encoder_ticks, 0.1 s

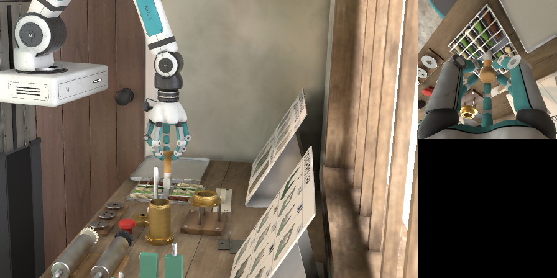R joints -7 27 133 -1 21 0, 427 43 941, 0 0 -100, 99 12 -1, 41, tips 0 -28 147, 28 -9 146, 17 23 146, -17 23 146, -27 -9 147. Torso joints 794. Base. Camera 1071 -1640 1423, -29 93 -24, 95 30 2
1972,2351,3562,2042,2282,2050,41,0,-28,147,28,-9,146,17,23,146,-17,23,146,-27,-9,147,794,0,0,2048

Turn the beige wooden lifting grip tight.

1972,2351,3561,2038,2282,1821,40,0,-26,147,26,-9,146,16,22,146,-16,22,146,-24,-8,147,794,0,0,2048
